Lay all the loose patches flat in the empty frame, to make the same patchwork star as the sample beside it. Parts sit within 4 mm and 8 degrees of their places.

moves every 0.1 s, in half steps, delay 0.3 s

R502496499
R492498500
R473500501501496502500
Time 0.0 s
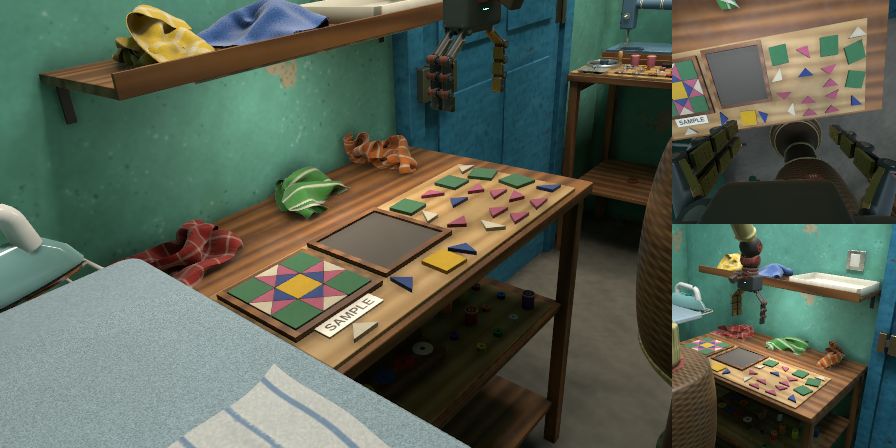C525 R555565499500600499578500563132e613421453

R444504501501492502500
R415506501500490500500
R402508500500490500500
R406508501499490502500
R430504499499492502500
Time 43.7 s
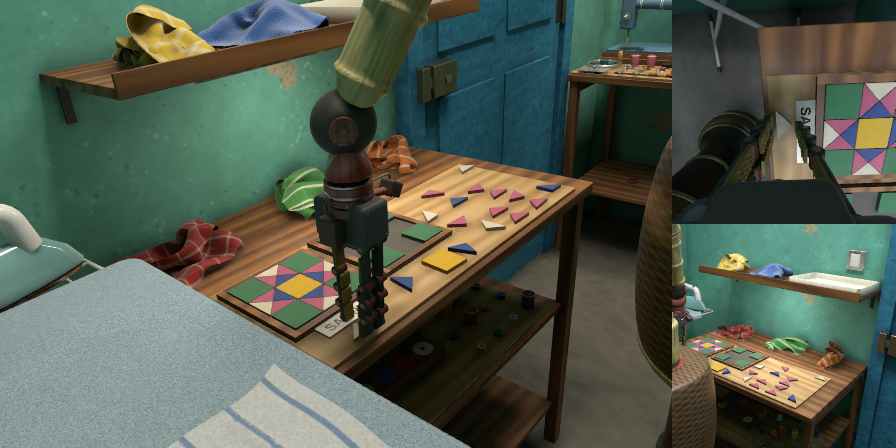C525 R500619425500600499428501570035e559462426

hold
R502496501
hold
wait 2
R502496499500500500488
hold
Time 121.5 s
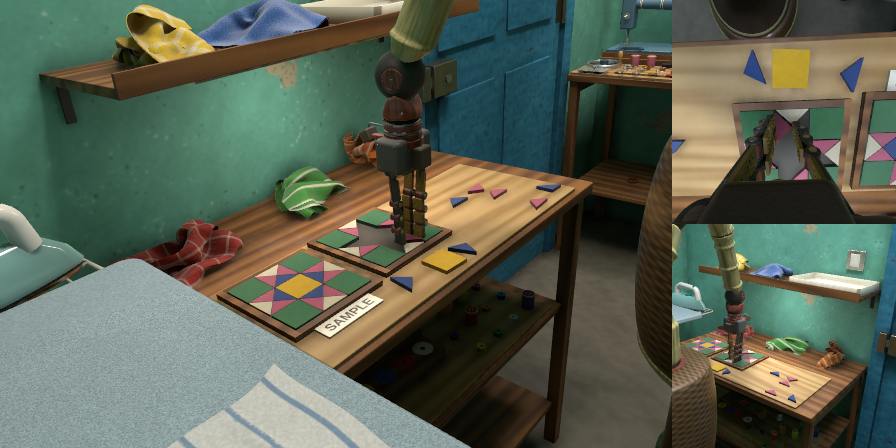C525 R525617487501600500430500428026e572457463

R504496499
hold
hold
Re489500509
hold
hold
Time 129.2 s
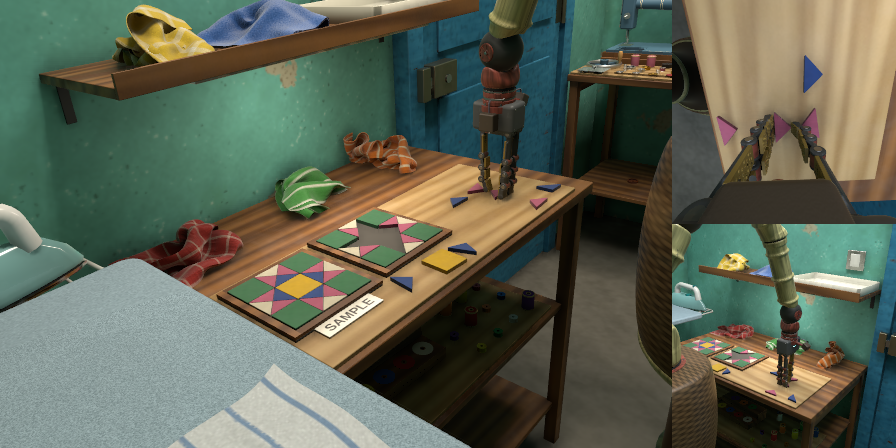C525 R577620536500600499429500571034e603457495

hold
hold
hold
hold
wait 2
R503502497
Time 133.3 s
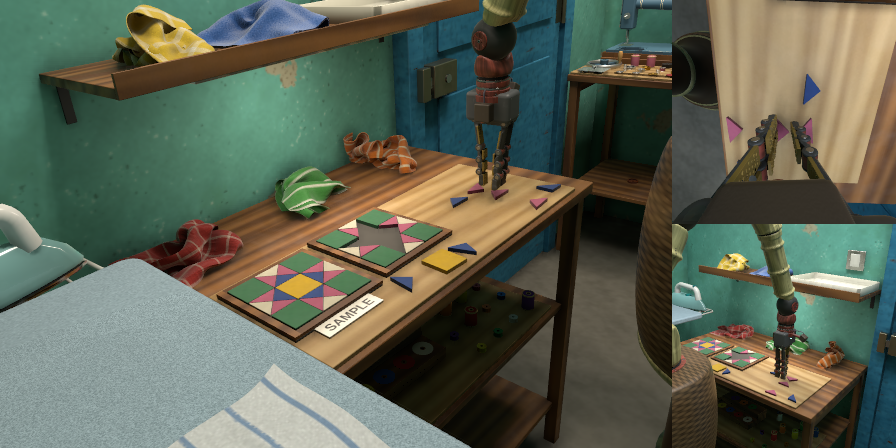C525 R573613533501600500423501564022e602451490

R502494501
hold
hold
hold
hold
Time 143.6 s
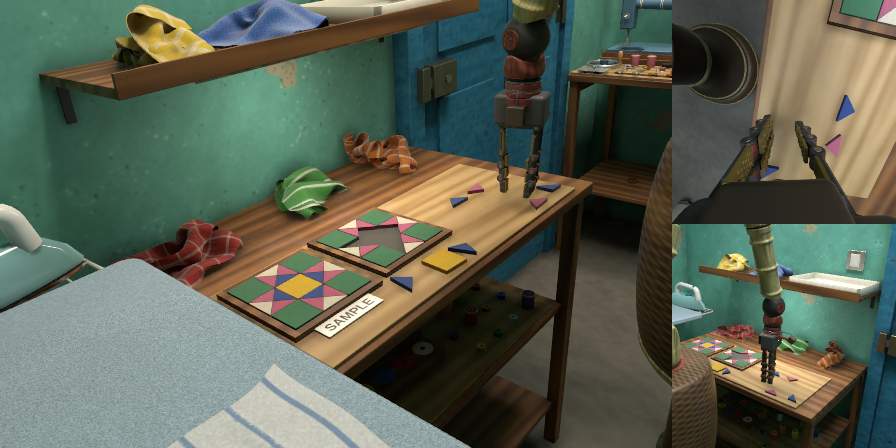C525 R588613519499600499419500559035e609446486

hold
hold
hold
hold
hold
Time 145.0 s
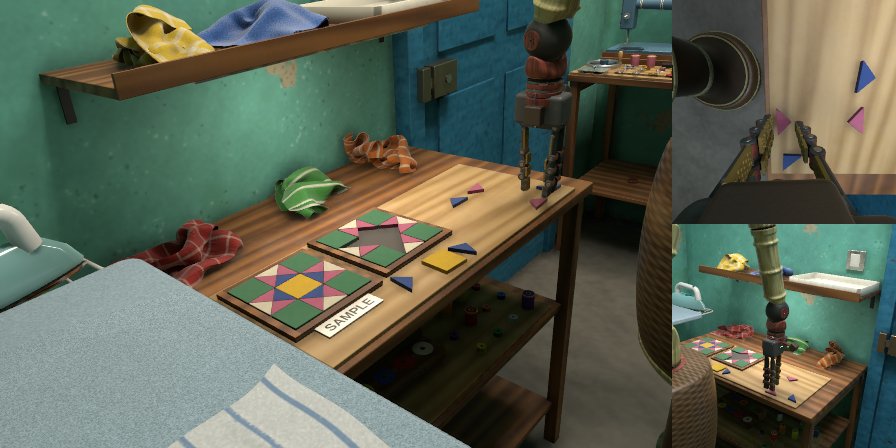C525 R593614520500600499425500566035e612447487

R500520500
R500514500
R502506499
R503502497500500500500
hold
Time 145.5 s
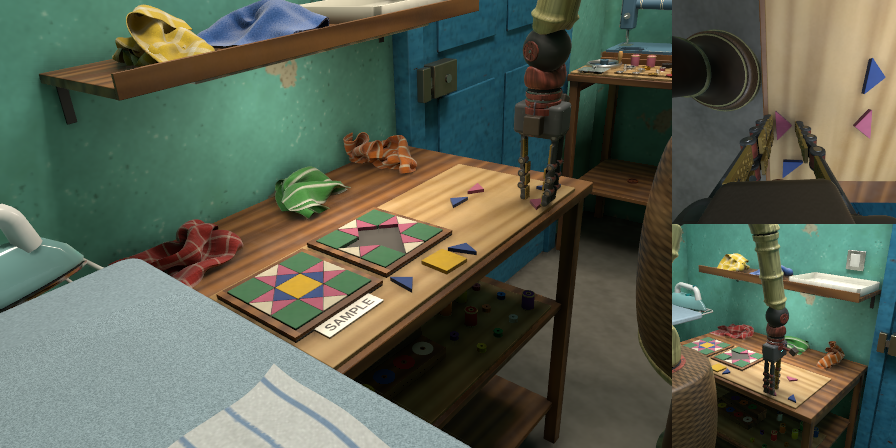C525 R593619520500600499425500566035e610451490

hold
R500496500
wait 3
R502496501500500500487
hold
R502498499
hold
hold
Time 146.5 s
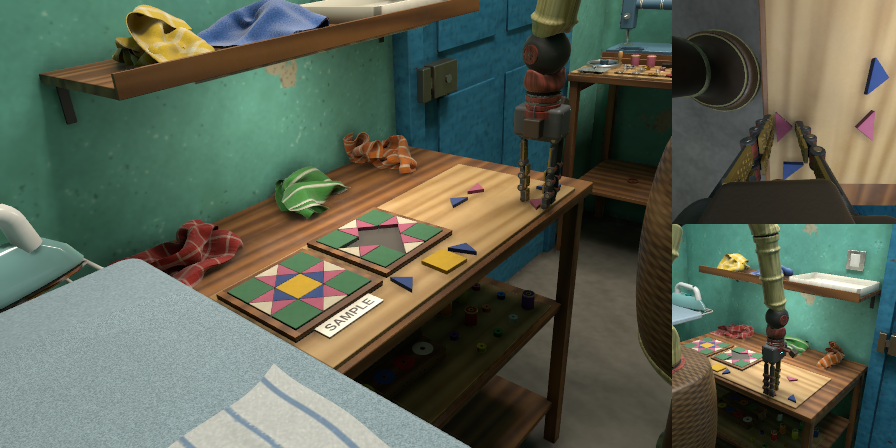C525 R593619520500600499425501566035e610451490

hold
hold
R501496498500500500494
R500490500
R502480501
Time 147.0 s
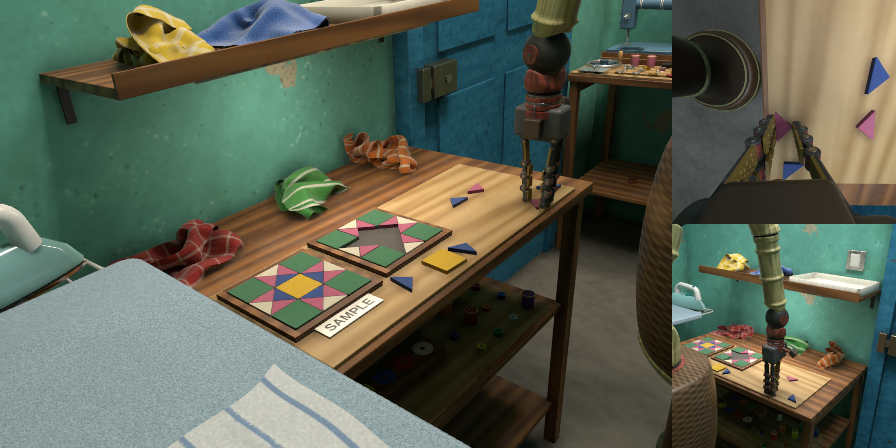C525 R593620520500600499425501566026e610451491

R493474494500506500500
R478472483500516500500
R448470471500532500500
R419472457500550500500
R401478445500562500500
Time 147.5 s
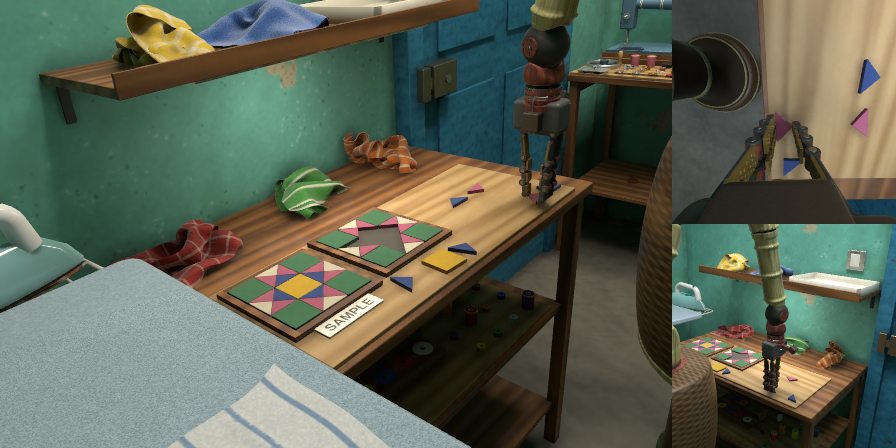C525 R591615519500600499429501570026e610448487

R395484444499566502500
R395488444497566503500
R397492444497566503500
R399496445499566502500
R399498445499566502500
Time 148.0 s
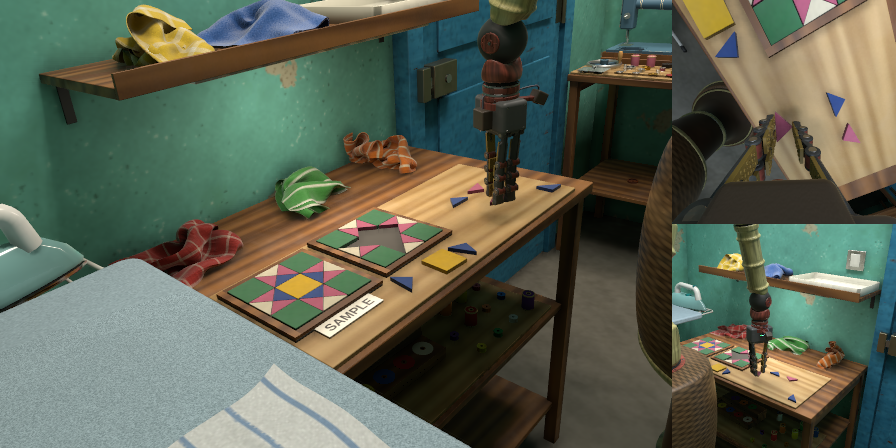C525 R565610506501600500477500597026e596446475

R397502444498566501500
R397504444497566503500
R402506448499564504500
R413508453499558502500
R432506462499546502500
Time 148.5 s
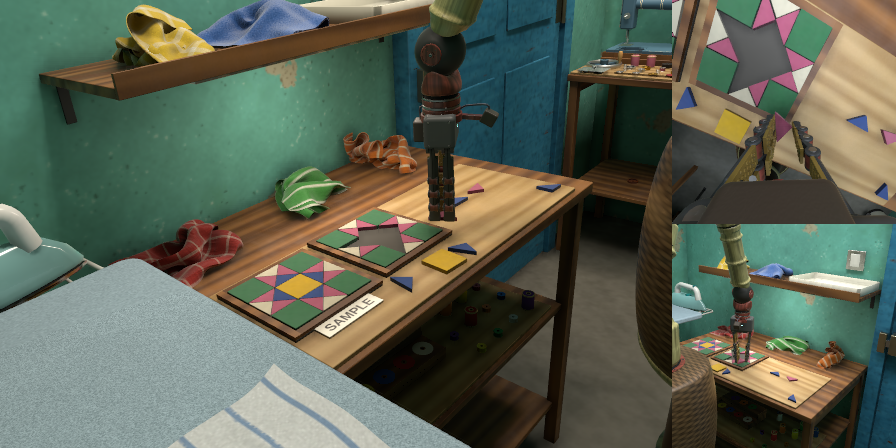C525 R536611491501600500538500593026e581450465

R455502477499530502500
R478500488499516502500
hold
R502498499499502502500
R502496501
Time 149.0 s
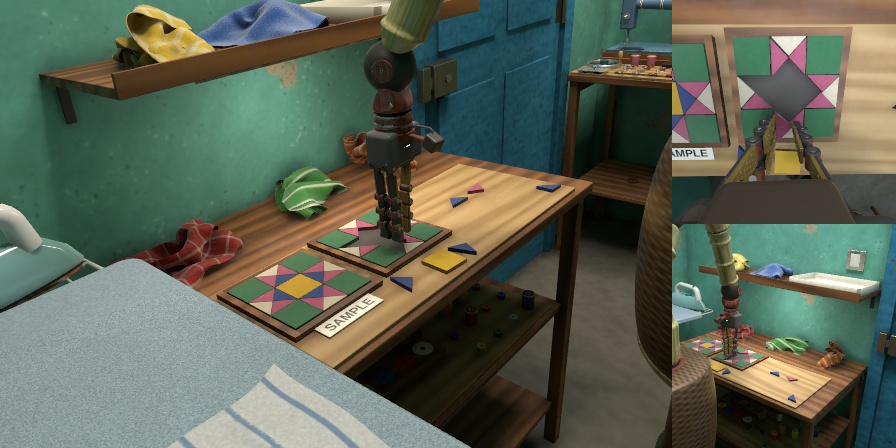C525 R520613483501600500569499573026e572455459

hold
hold
hold
R502504499
R504510499500498500500
R504514499
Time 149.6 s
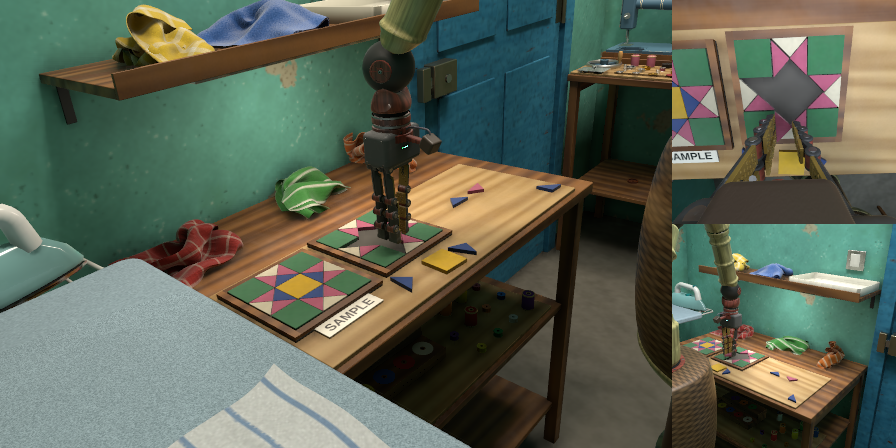C525 R519613483500600500569500572026e572455459

R502512501
R502508501
R502504499
R503500497
R504498495
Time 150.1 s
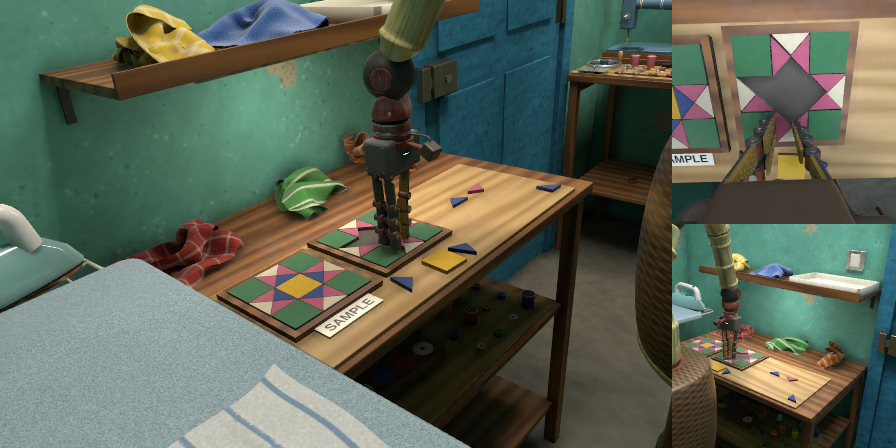C525 R520617483501600500569500573026e570458460

R504496495
hold
hold
hold
hold
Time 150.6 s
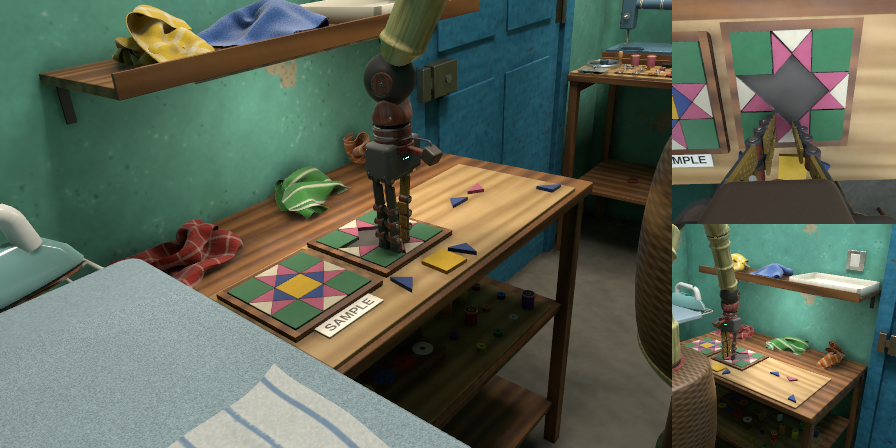C525 R520617482500600500569500573026e570458460

R502496501500500500510
R502496501500500500509
hold
hold
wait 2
R502492499
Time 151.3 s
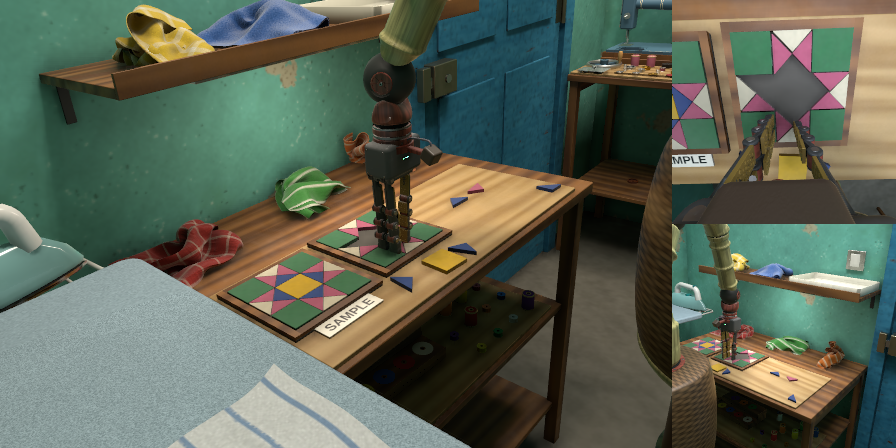C525 R520617482501600500569500573035e570458460

R502482499
R509476507499504502500
R521480522499514502500
R540484544500530500500
R558486568500546500500
R568486585500556500500
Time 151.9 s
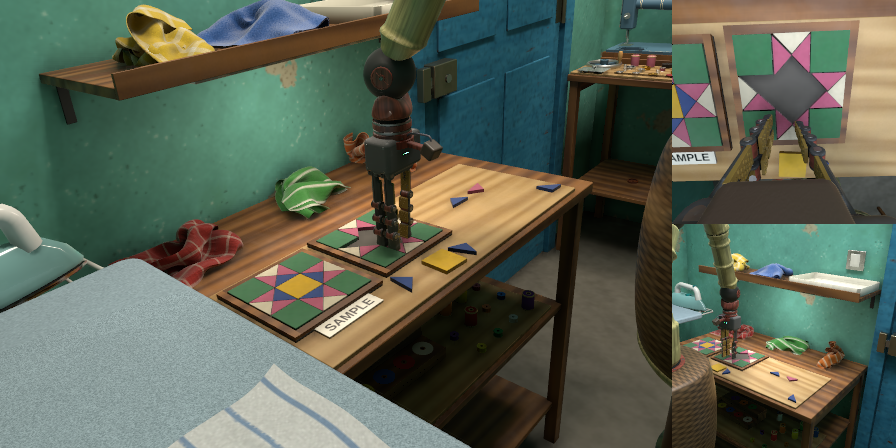C525 R521614483500600500571500571035e573455461

R571486588500558500500
R571488586501558498500
R571490586501560498500
R571494588501560498500
R571498588501558498500
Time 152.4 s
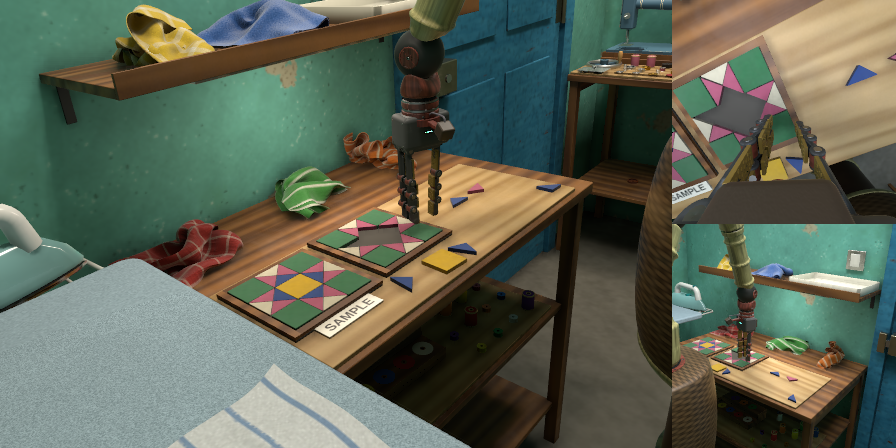C525 R537611503499600499595501532035e583452473

R571502588502558499500
R571504588502560499500
R568506583502556499500
R564508576502552499500
R550506560500540500500
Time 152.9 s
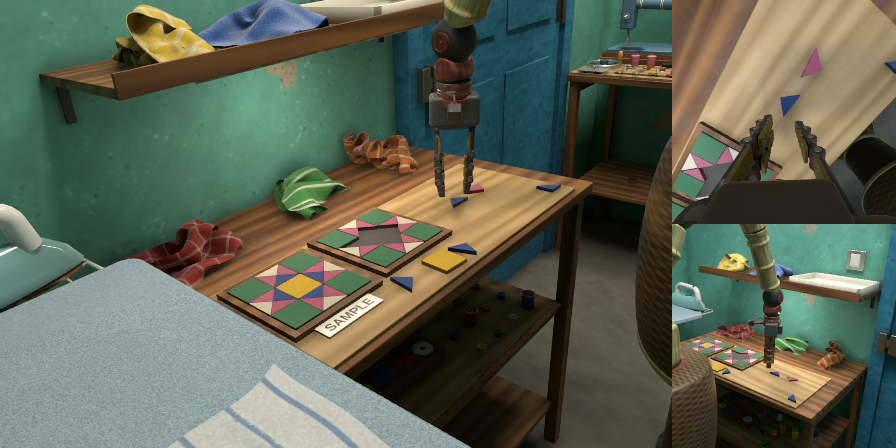C525 R556612527500600499597500476035e595453487

R533502538500526500500
R517500519502514499500
R506498508502506499500
hold
hold
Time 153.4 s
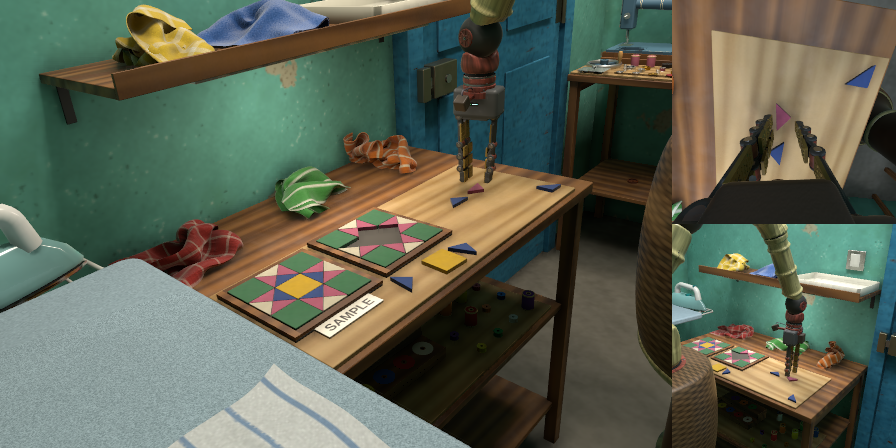C525 R569614543500600498581499442035e601456495

hold
hold
R502506499
R502514499
R502520499
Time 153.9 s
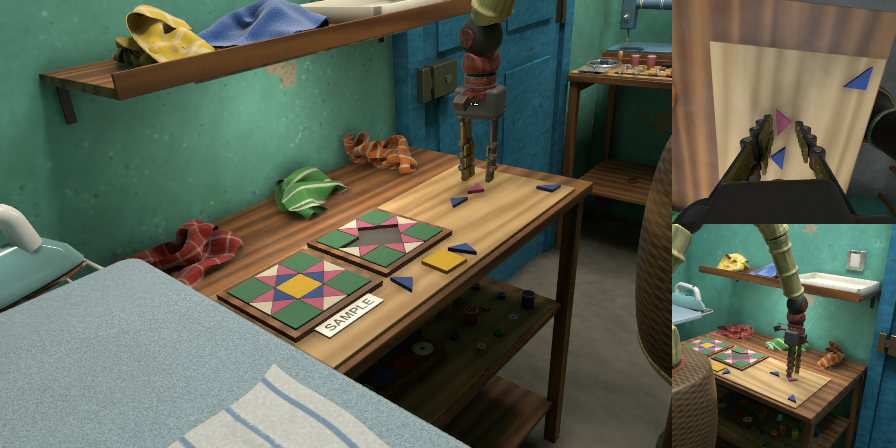C525 R569614543500600499580499441035e601456495

R501520498
R501514498
R502506499
R502502499
hold
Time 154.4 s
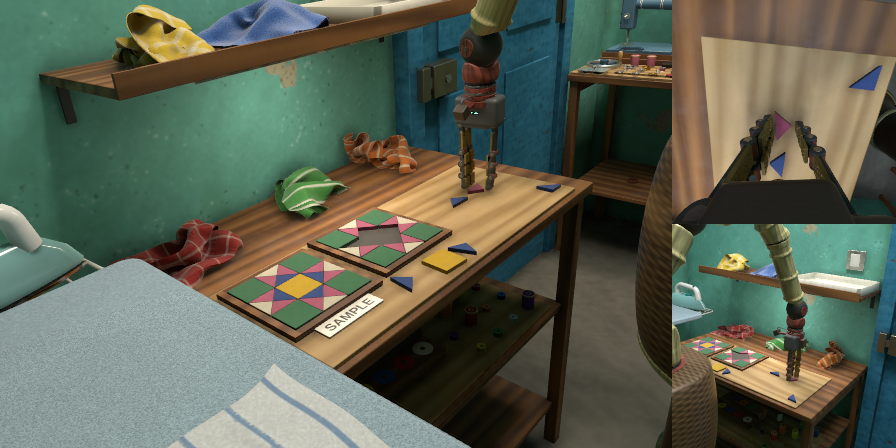C525 R569619543500600499580499441035e600460497

hold
hold
hold
R502496501500500500487
hold
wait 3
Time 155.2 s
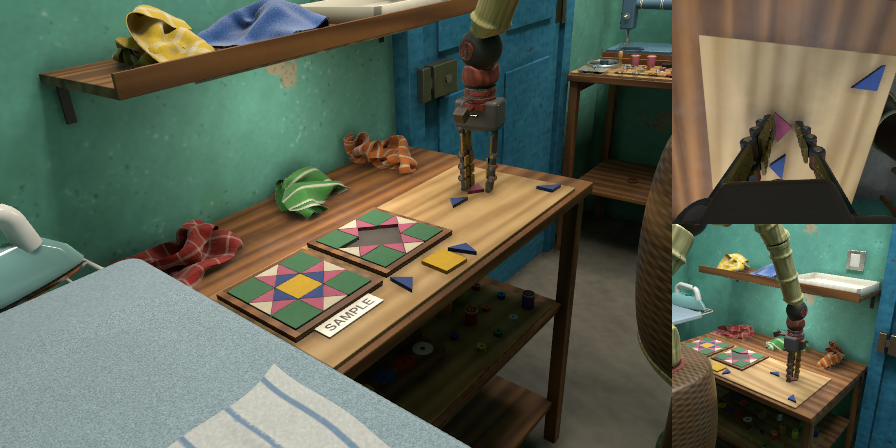C525 R569620543500600499580499441035e599461497

hold
hold
R501496498500500500494
R501490498
R502480499
R494474492
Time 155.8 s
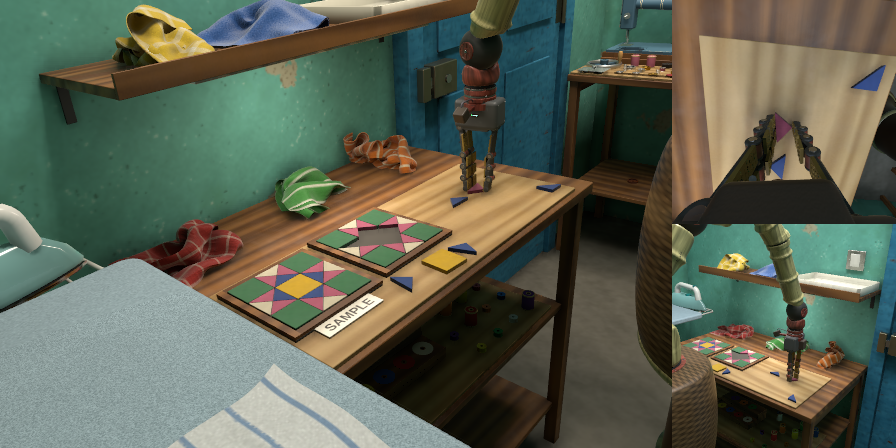C525 R569620543500600499580499441026e599461497

R479470480
R454470458500502500500
R427474434500504500500
R410478421500506500500
R407482418500506500500
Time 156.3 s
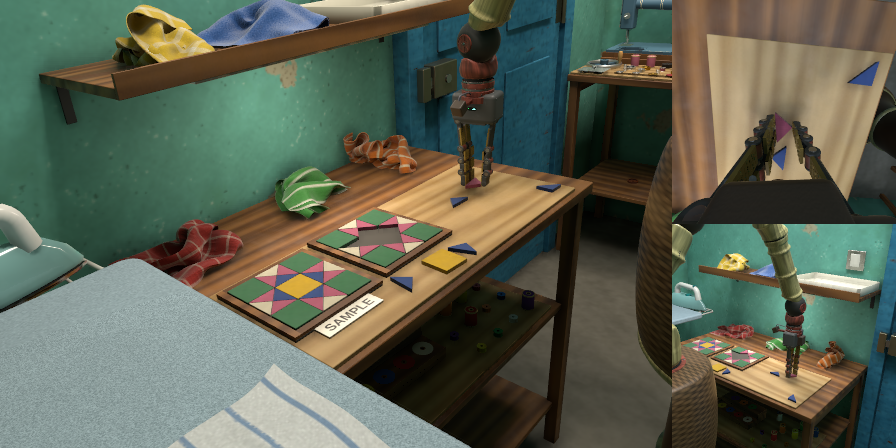C525 R566614540500600499580499440026e598456492

R406488420499506502500
R406492420
R408494420498504501500
R408498419498506501500
R407502418499506504500
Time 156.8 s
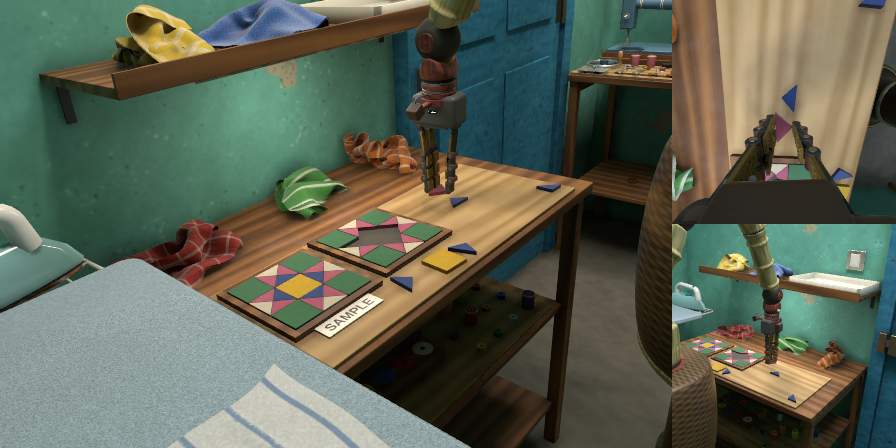C525 R541610520501600501577499436026e584454478

R407504418499506504500
R411506423499506502500
R419506432498504501500
R436504445498504501500
R460502464
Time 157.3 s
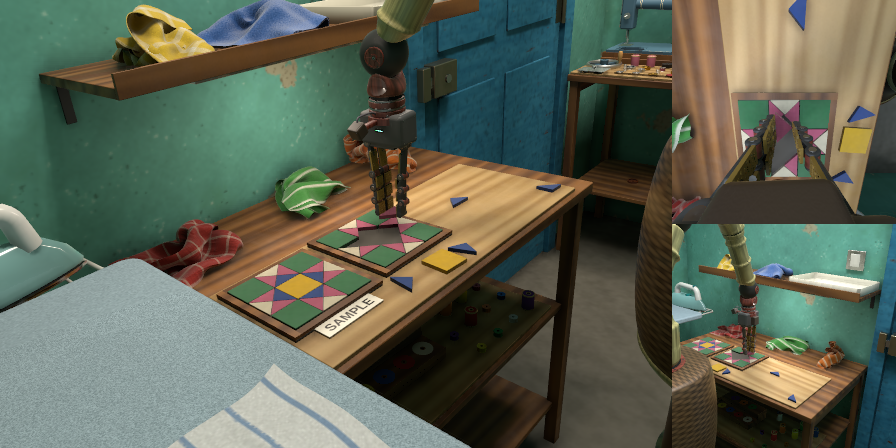C525 R515611498501600500574500433026e570459465

R480500482
hold
hold
R502496501
hold
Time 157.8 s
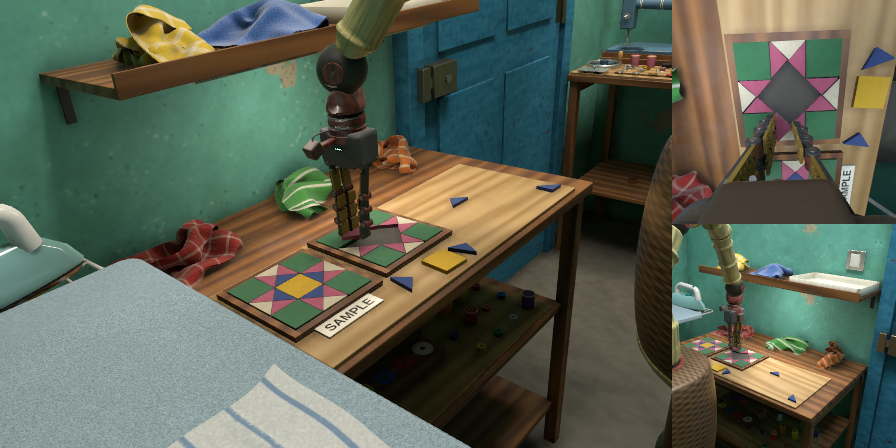C525 R502613487501600500572499431026e564463461

hold
hold
hold
hold
hold
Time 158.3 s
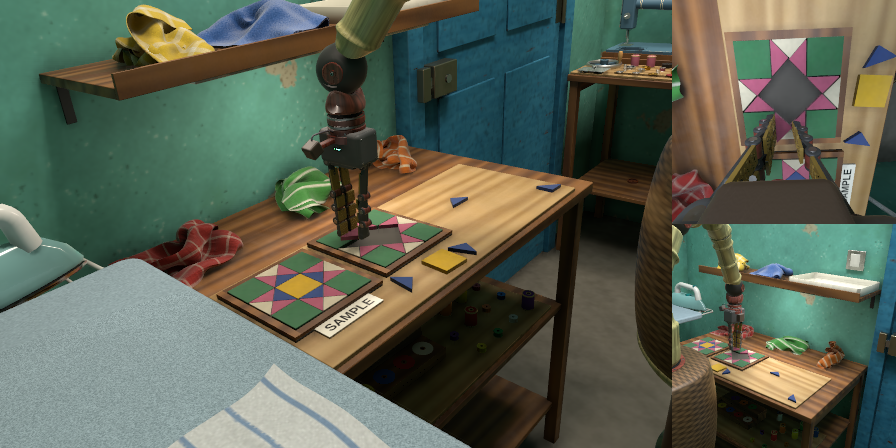C525 R502613487501600499572499431026e564463461

R504496499
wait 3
R502502501
R502508501
R504512501
R504512501
R502510499
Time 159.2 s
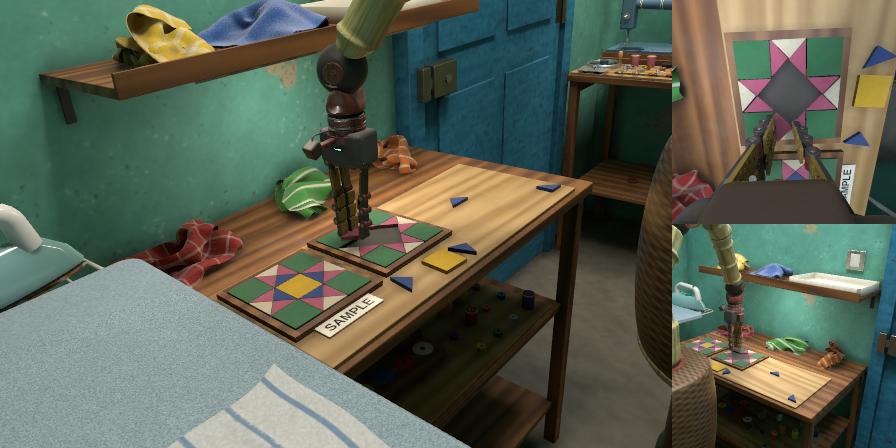C525 R502614487501600499572499431026e564464461

R501504498
R497500497
R495496496
R499496498
hold
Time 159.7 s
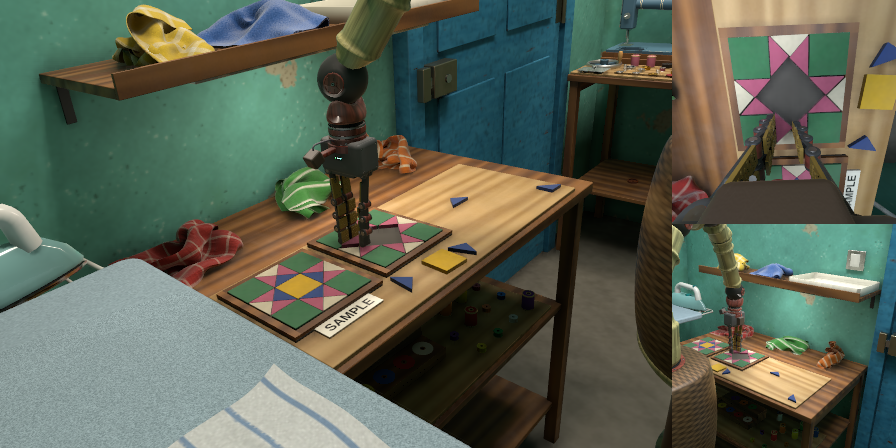C525 R501617487501600499572499431026e563466461

hold
hold
hold
R502496501500500500510
R502496501500500500509
hold
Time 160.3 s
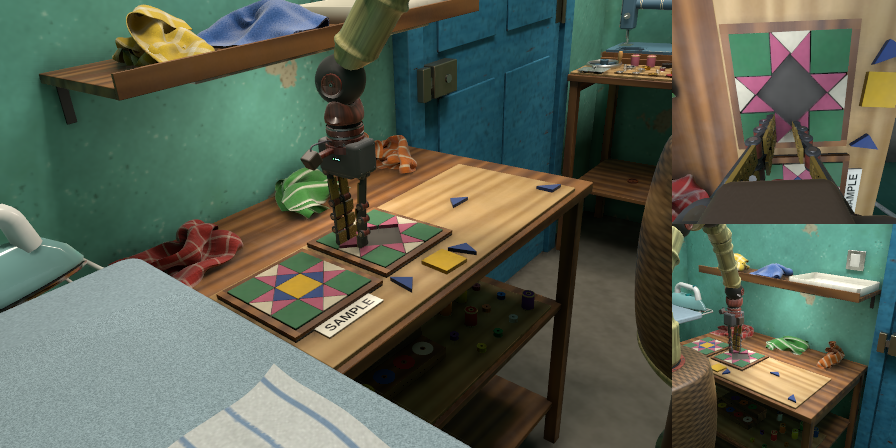C525 R501617487501600499572499431026e562466461

hold
R502496499
hold
R502490499
R502480499
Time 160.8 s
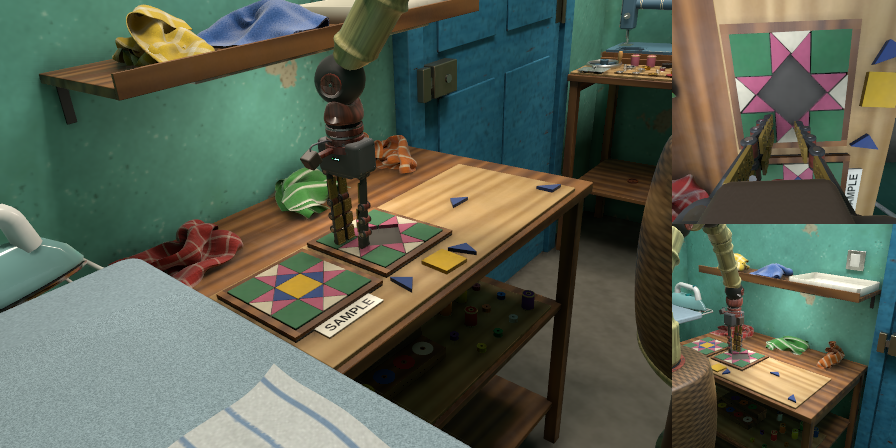C525 R501617487501600499572499431035e562466461

R513476504501502502500
R532482513499506502500
R559486527500512500500
R590488544500520500500
R612488554500524500500
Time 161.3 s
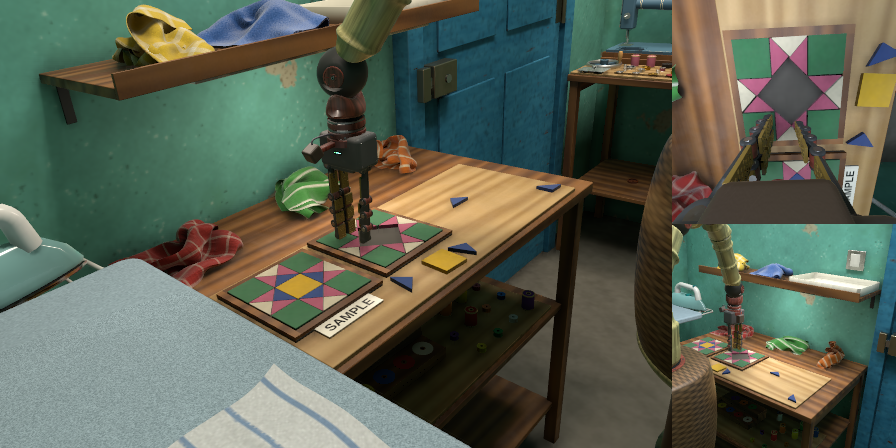C525 R503614488500600500571500429035e565463461

R617488555500526500500
R615488555501526498500
R614490552501526498500
R616492553501526498500
R615494555501526498500
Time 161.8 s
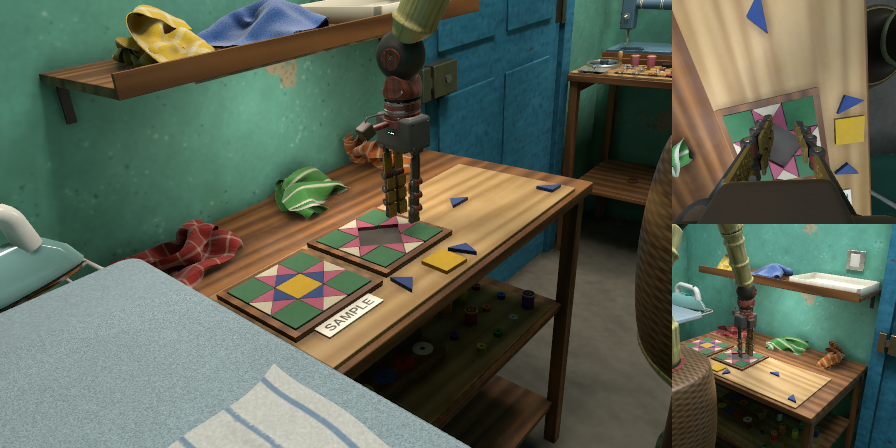C525 R531611501500600499554500416035e580454470

R615496555501524498500
R615498555501524498500
R615500555501526498500
R615502555501526498500
R615504555501526498500
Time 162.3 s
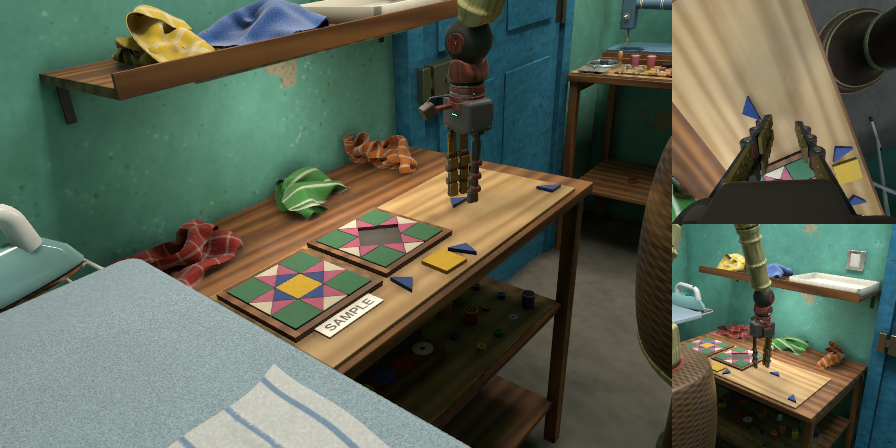C525 R563611516499600499532499405035e597448480

R615506555501526498500
R612506552501524496500
R603506549503522497500
R580504539502518499500
R554502523501512498500
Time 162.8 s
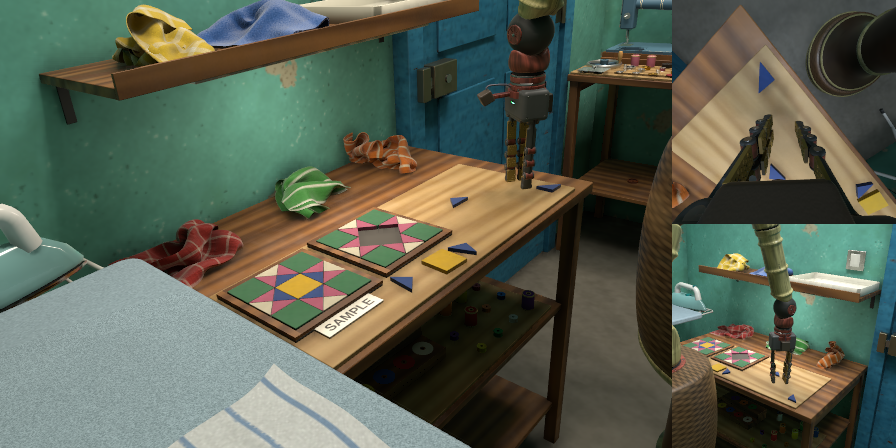C525 R593612530499600499508499400035e614448490

R528500512
hold
hold
hold
hold
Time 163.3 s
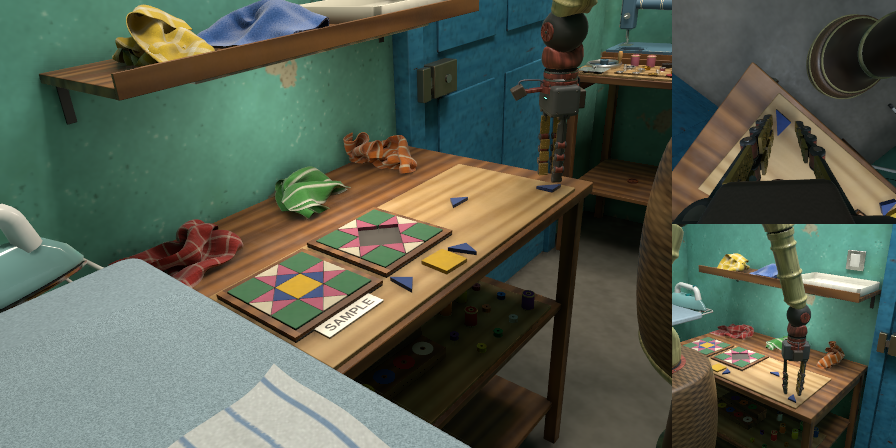C525 R606613536500600499499499400035e621449495

hold
hold
hold
R499498498
hold
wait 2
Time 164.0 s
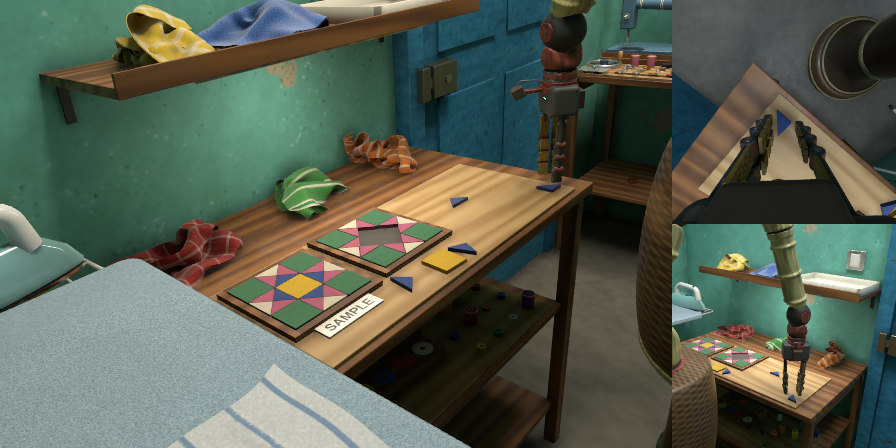C525 R606614536500600499499499400035e621449495

R501506498
R501516498
R501522498
R500518500
R501512498
R501506498
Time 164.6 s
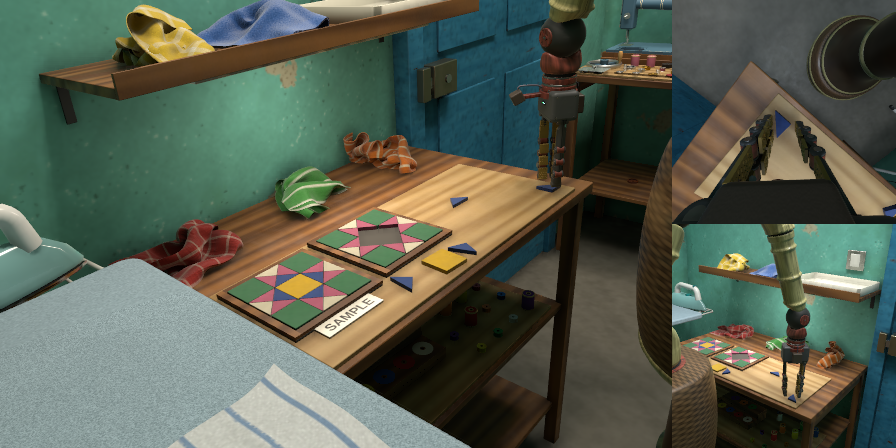C525 R606617536500600499499499400035e620452496

R501502498
hold
hold
hold
hold
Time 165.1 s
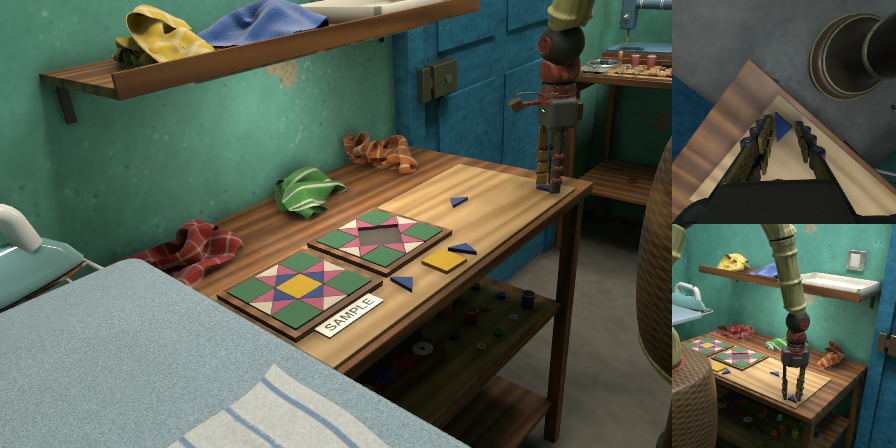C525 R606620536500600499499499400035e620454498

R501496498500502500487
hold
hold
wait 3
R501492498
R501482496502500501494
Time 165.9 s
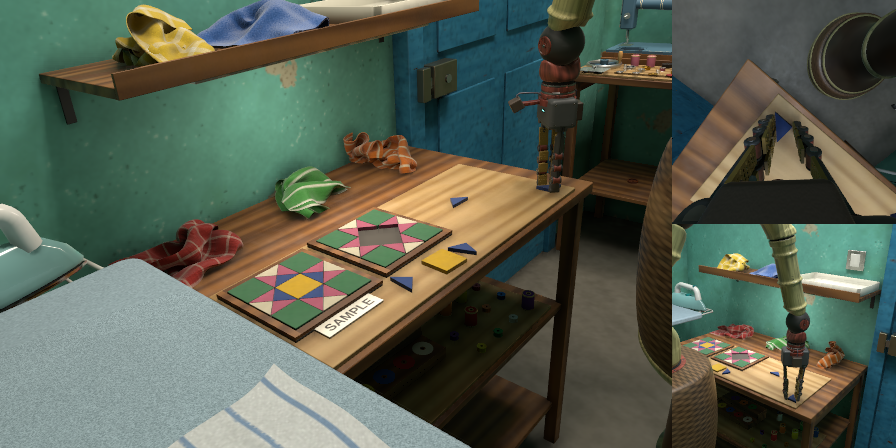C525 R606619536500600499498499400027e620453498

R492472492502496501500
R476470483500492500500
R448472469498486499500
R418474452500478500500
R398478441500472500500
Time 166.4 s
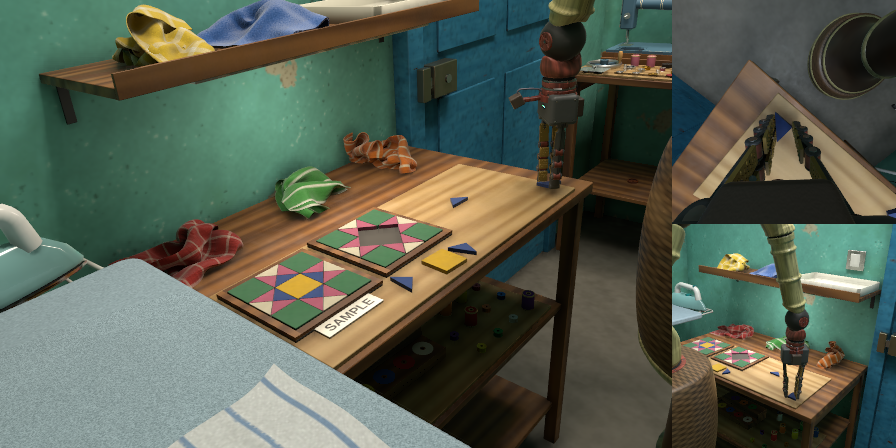C525 R604616535500600500500500400026e619450494

R393484437499470502500
R393488437499472502500
R395490436498472501500
R397492436498470501500
R397496438499470504500
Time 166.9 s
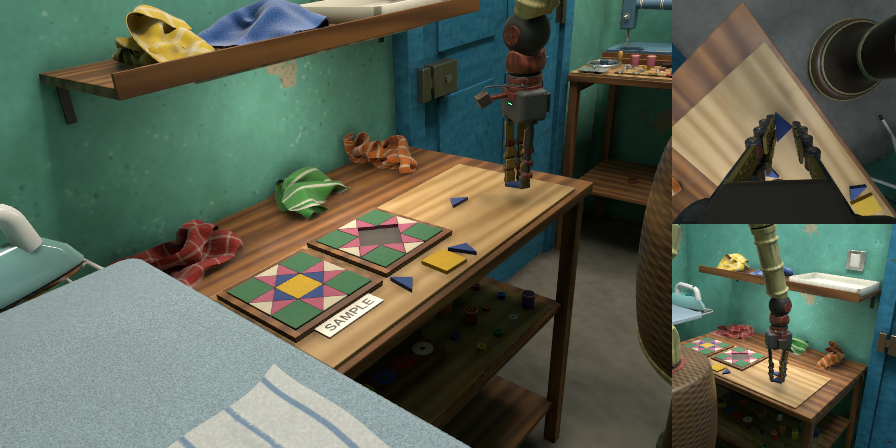C525 R580611521501600501523500403026e604447482

R397498438499472504500
R396500440498472501500
R396504440498470501500
R396506440498470501500
R400506441499472504500
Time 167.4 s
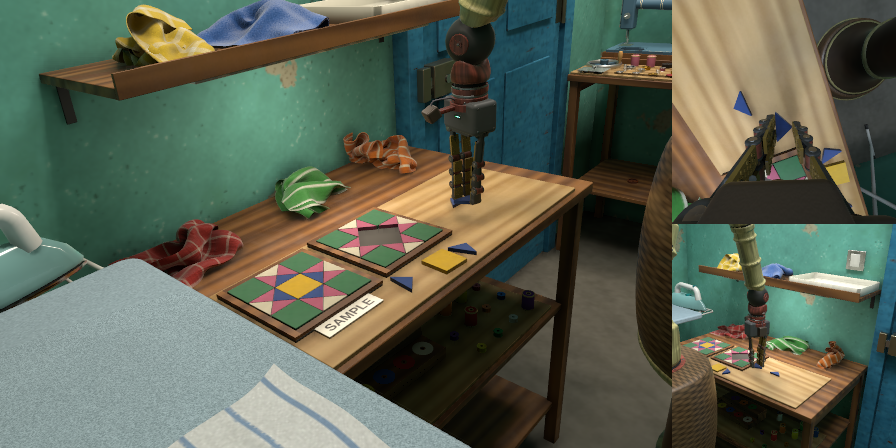C525 R551610505501600501548500412026e588449471

R409504446499476504500
R431504458499480502500
R456502473499488502500
R477500487497494503500
R493498496
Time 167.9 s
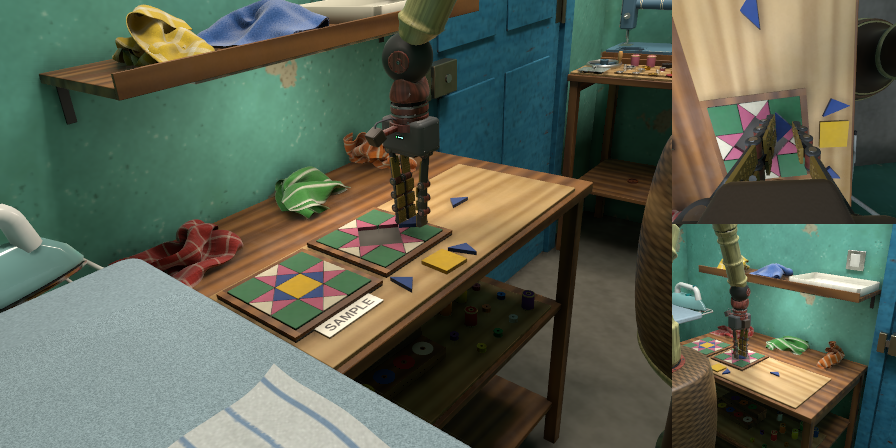C525 R524612490501600500569500427026e574455462

Re484502504
hold
hold
hold
hold
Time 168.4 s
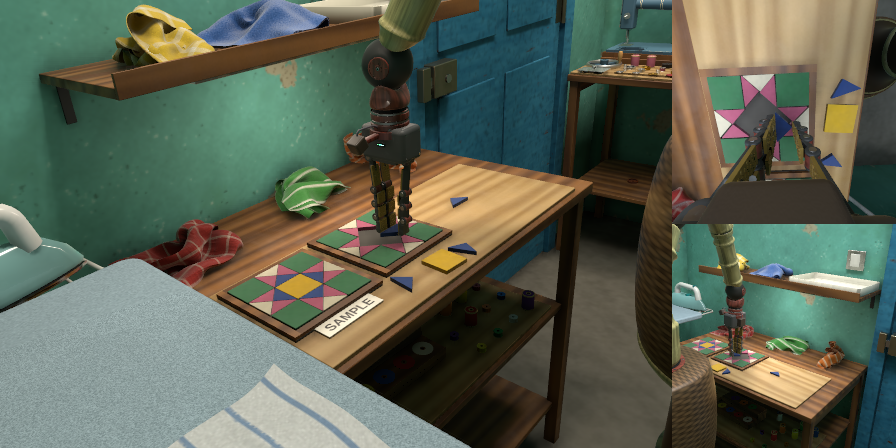C525 R519613487500600499572499430026e572456462

hold
hold
R504496501
hold
R504496501
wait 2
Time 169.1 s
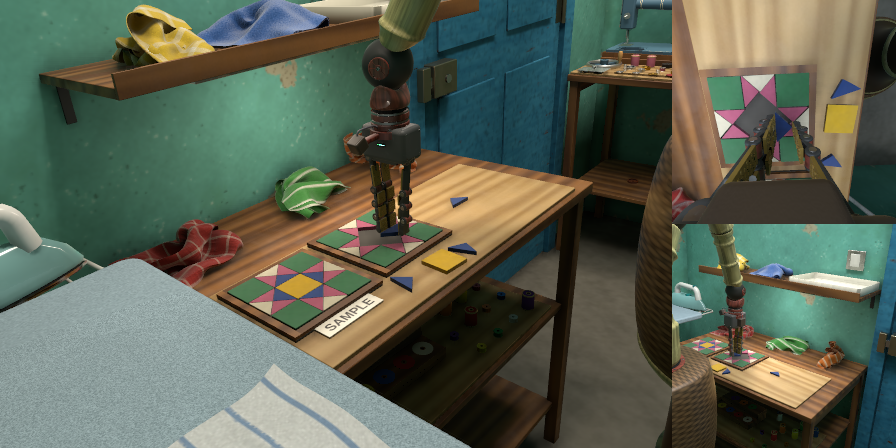C525 R520613487500600499572499430026e572456462

hold
R502504499
R502510499
R502514499
R502512501502500501500
R504510499
R505504497
